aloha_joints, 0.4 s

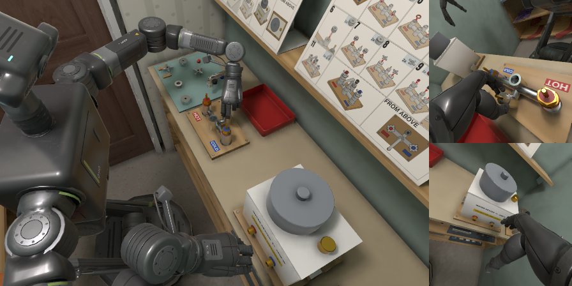R joints 87 82 -57 138 -102 87 -125, 363 -293 237, 0 0 -100, 100 0 0, 96, tips 15 -12 123, 21 106 124, 4 106 125, -13 107 122, -28 104 102. L joints 90 49 -92 75 126 -80 -86, 493 247 91, 0 0 -100, 30 95 0, 30, tips 16 -23 124, 23 -67 125, 5 -69 125, -10 -43 56, -22 -41 51. Torso joints 256. Base. Camera 347 -406 834, 8 56 -82, 99 -17 -2
[1.571, 0.857, -1.604, 1.312, 2.200, -1.404, -1.508, 0.31, 0.016, -0.023, 0.124, 0.023, -0.067, 0.125, 0.005, -0.069, 0.125, -0.010, -0.043, 0.056, -0.022, -0.041, 0.051, 1.515, 1.428, -1.000, 2.415, -1.782, 1.515, -2.177, 1.00, 0.015, -0.012, 0.123, 0.021, 0.106, 0.124, 0.004, 0.106, 0.125, -0.013, 0.107, 0.122, -0.028, 0.104, 0.102, 0.256, 0.000, 0.000, 0.000]

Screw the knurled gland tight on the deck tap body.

[1.582, 0.946, -1.633, 1.440, 2.171, -1.208, -1.261, 0.37, 0.015, -0.021, 0.124, 0.023, -0.071, 0.125, 0.006, -0.072, 0.125, -0.010, -0.039, 0.063, -0.021, -0.040, 0.058, 1.510, 1.429, -1.004, 2.417, -1.787, 1.511, -2.176, 1.00, 0.015, -0.012, 0.123, 0.021, 0.106, 0.124, 0.004, 0.106, 0.125, -0.013, 0.107, 0.122, -0.028, 0.104, 0.102, 0.257, 0.000, 0.000, 0.000]
